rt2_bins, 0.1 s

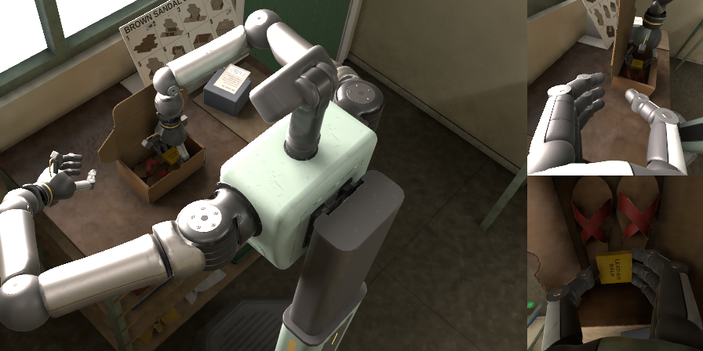R 527 -58 883, 0 0 -100, 100 -1 0, 45, tips 0 -32 145, 23 31 147, 0 31 147, -23 31 147. L 557 216 1033, 24 -85 -46, -96 -27 0, 30, tips 0 25 145, 23 -23 146, 0 -23 146, -23 -23 147. Base. Camera -338 644 2348, 35 -47 -81, -73 -68 8

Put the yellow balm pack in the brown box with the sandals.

0 128 128 124 128 128 128 194 128 128 128 128 128 128 128 128 128 128 128 128 128 128 128 128 128 128 195 128 128 128 128 128 128 128 128 128 128 128 128 128 128 128
